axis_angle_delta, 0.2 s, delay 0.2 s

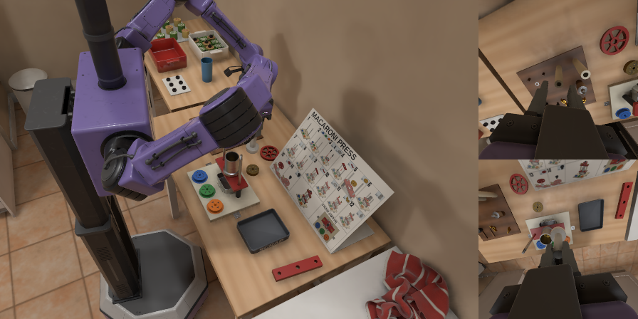R 428 -34 1108, 0 0 -100, 20 -98 0, 18. L 517 328 940, 0 0 -100, -32 -95 0, 40. Base. Camera 159 -769 1825, 20 64 -74, 97 -24 5

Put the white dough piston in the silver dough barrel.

right position: -5.4 4.7 -3.2; rotation: 0.00 0.99 0.10 0.3; gripper: 0.0
left position: 0.0 0.0 0.0
base: 0.0 0.0 0.0
